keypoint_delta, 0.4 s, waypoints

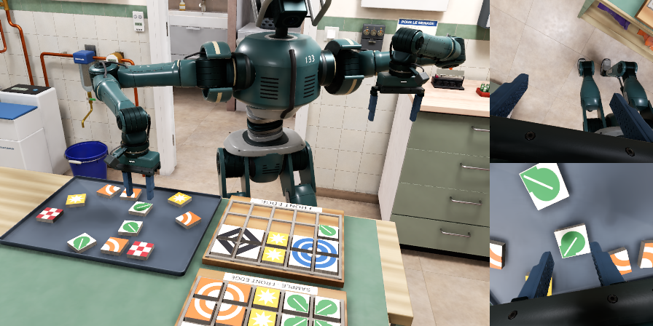R -264 578 930, 0 100 0, -97 0 26, 50. L 428 396 1079, 0 100 0, -100 0 -5, 110. Base. Camera 640, 1 46 89, 100 -3 0

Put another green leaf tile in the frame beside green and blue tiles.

R497500500500500500500500500 L500500500 B500500500
